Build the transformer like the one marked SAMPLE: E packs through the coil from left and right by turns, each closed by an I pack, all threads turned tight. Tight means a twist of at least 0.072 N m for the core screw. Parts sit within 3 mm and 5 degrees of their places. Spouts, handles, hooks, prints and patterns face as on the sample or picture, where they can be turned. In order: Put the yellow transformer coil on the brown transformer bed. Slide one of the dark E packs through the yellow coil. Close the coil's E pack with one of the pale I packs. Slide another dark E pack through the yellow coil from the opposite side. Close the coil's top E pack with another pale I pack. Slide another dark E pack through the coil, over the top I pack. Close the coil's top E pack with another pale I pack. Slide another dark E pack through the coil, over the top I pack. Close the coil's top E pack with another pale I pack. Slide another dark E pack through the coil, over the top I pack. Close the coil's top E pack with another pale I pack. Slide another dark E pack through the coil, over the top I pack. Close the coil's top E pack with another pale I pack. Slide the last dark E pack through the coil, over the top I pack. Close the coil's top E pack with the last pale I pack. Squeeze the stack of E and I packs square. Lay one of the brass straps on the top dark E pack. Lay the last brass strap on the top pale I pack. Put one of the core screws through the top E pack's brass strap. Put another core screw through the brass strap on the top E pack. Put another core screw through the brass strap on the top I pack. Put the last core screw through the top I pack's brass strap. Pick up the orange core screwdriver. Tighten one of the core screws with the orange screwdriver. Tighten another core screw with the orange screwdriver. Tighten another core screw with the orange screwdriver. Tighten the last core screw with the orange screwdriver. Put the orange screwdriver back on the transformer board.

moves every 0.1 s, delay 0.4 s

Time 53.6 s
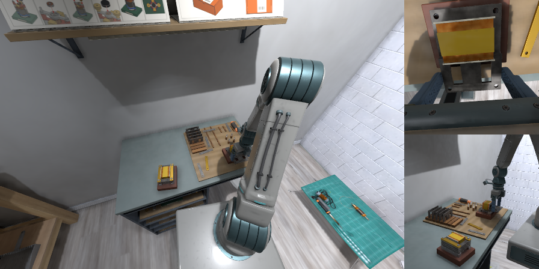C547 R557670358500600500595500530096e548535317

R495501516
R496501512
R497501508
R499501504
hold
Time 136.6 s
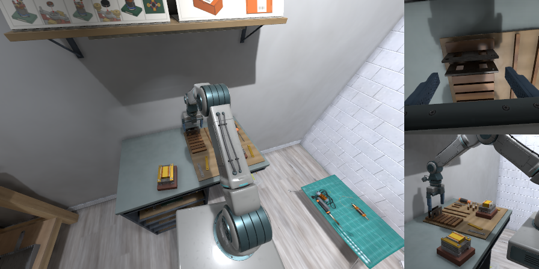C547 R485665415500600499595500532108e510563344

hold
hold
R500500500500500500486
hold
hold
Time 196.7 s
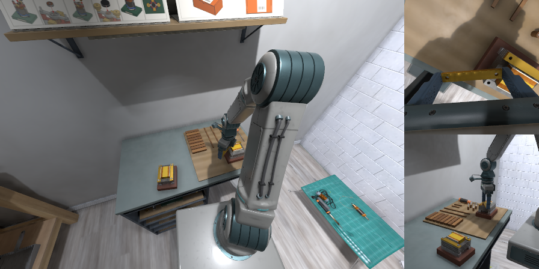C547 R536658361500600499565500576098e540530309

R525496504500520500500
R523502503500519500500
R520509502500516500500
R512516502500510500500
R505517501
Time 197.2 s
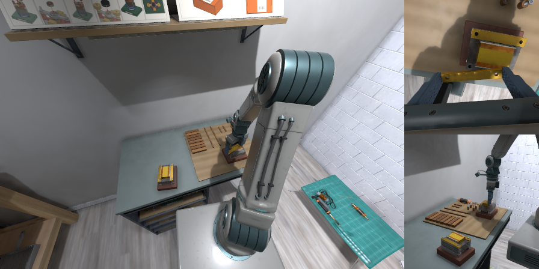C547 R547656362500600499586500551098e542529308

R500512500
hold
hold
R500500500
hold
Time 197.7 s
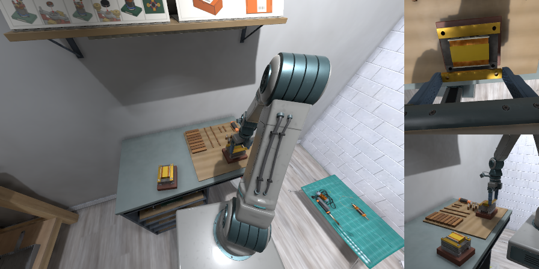C547 R555661363499600499595501530098e545533313

R500502500
R500506500
R500509501500500499500
R500508502
R499505502
hold
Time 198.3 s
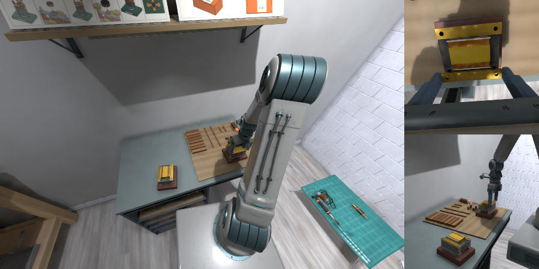C547 R555662364500600500595501531098e545533313

R500500500
hold
hold
R500500500500500500510
R500500500500500501508
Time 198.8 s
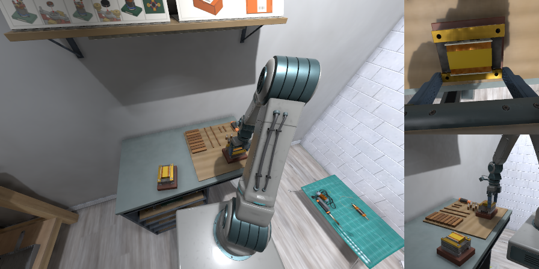C547 R555665364500600500595500531098e545534316

hold
hold
hold
hold
hold
R500494501
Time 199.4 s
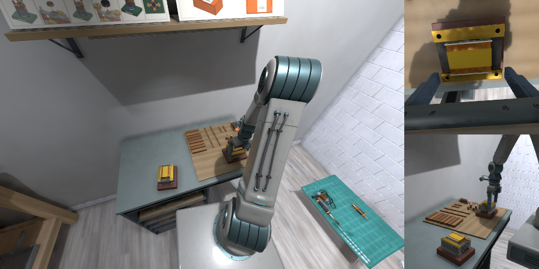C547 R555665364500600500595500531106e546534316

R499489503
R496490511
R494496518
R494500519
R496501514500496499500
R498500507500478499500
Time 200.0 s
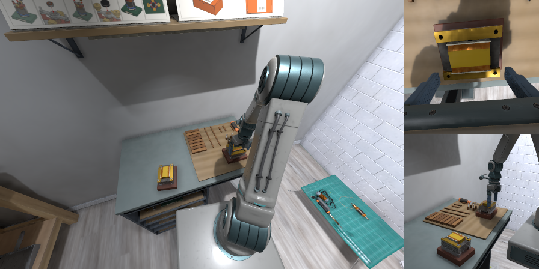C547 R555662365500600500595500531106e546534315

R499500503500458500500
R500500501500447500500
R500500500500444500500
R500499500500444500500
R500499500500444501500
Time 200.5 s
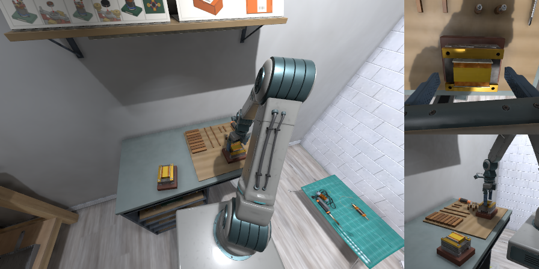C547 R553662372501600499588500548106e545535318

R500500500500444500500
R500501500501447500500
R500507500501466500500
R501514500500486500500
R500522500
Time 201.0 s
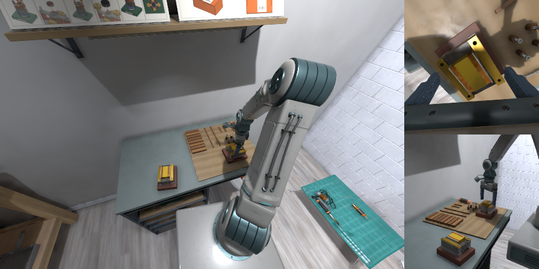C547 R553662372501600499500501600106e555537316

R499525500
R500522499
R500516500
R500508500
hold
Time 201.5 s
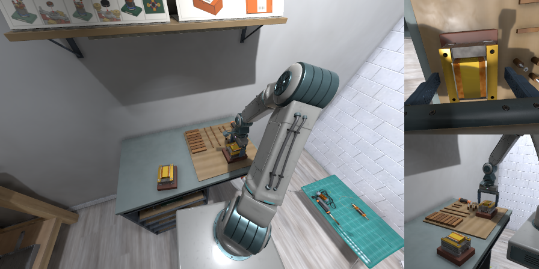C547 R553670372501600499469501595106e559541321

hold
hold
hold
R500500500500500500464
hold
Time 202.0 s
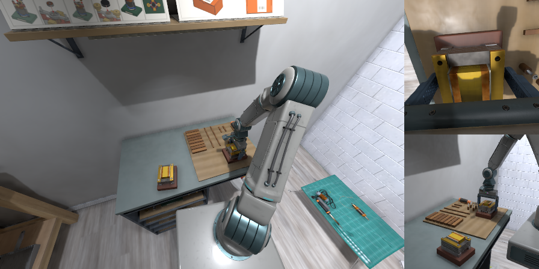C547 R553674372501600500469501595106e559543324

hold
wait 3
R500500500500500500510
R500500500500500500508
hold
hold
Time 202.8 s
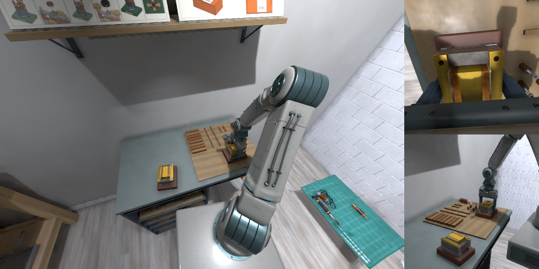C547 R553674372501600500469501595080e559543324

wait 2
R500492500
R500483500
R501473500
R501470500
R500473500
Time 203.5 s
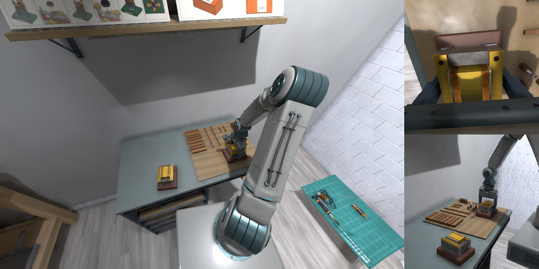C547 R553673372501600500469501595088e559542323

R499481500
R500490500
hold
hold
hold
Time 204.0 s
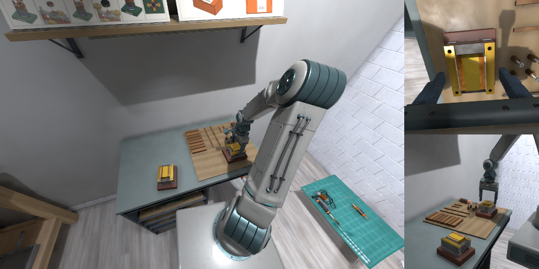C547 R553661372501600500469501595088e558537316

R498497507500500500460
R497495515500500500460
R493494528500500500460
R491496539500500500471
R488499547
R489505546
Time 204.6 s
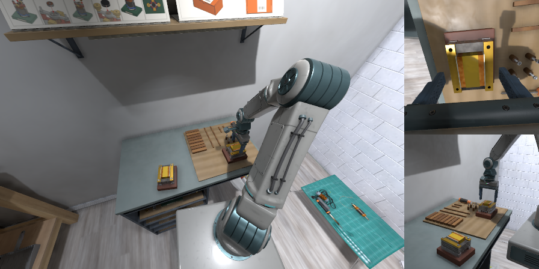C547 R553660372501600500469501595076e558536314

R491517534
R495527520
R498527508
R500520502
R500510500
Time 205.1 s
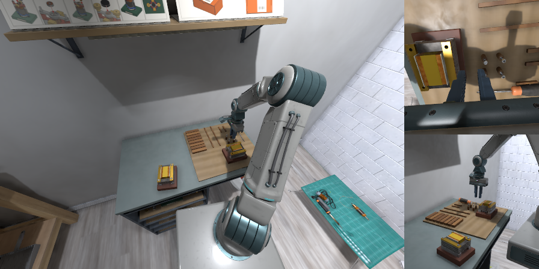C547 R548658391501600499469501595019e557544325

hold
hold
hold
R500505499
R500511499
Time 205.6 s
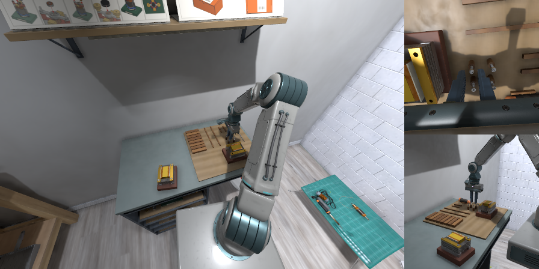C547 R547669397501600500469501595019e557551333

R500513499
R500511500
R500506500
R500503500
hold
hold
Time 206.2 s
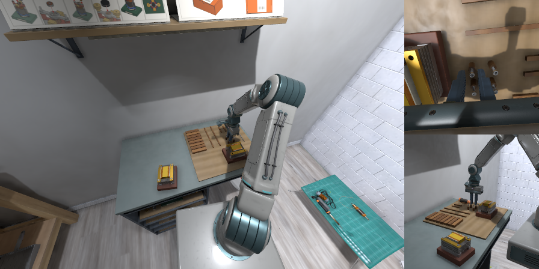C547 R547673396501600500469501595019e557553335

hold
R500500500500500500488
hold
hold
hold
hold
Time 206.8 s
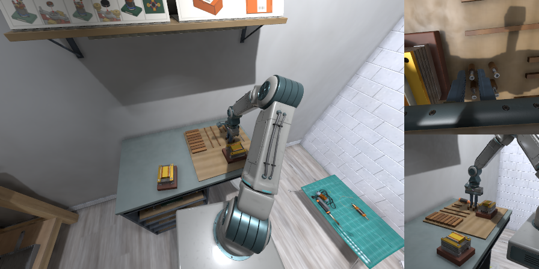C547 R547674397501600500469501595019e557554336

R500500500500500500497
R500500500500500500505
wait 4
R500492500
R500485500
R500481500
R500484500
R500490500
hold
hold
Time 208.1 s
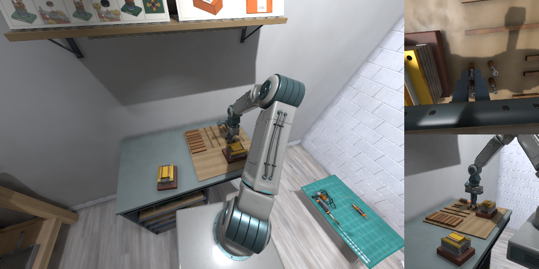C547 R547671397501600500469501595008e557552334

hold
R499492496
R497482490
R492472477
R488468467
R486467462
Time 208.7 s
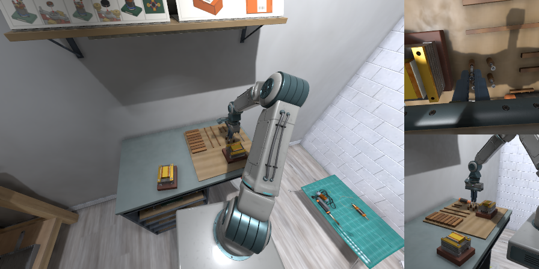C547 R547667396501600500469501595008e557550332

R487471464499500500500
R492488475
R495504488
R499509497
hold
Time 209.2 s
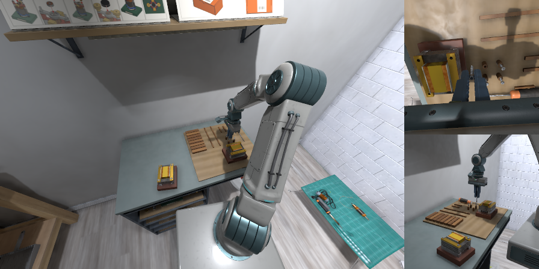C547 R543654385501600500469500595008e554538319

hold
hold
hold
R500502497
R501504494
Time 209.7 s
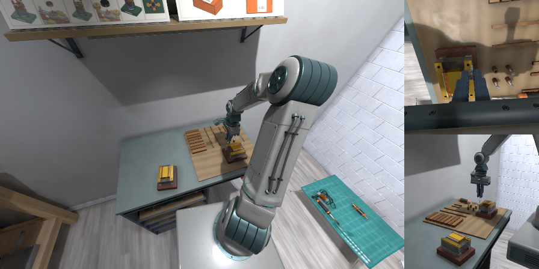C547 R540653378501600499469501595008e552535315

R501505494
R501504497
R500504499
R500504500
hold
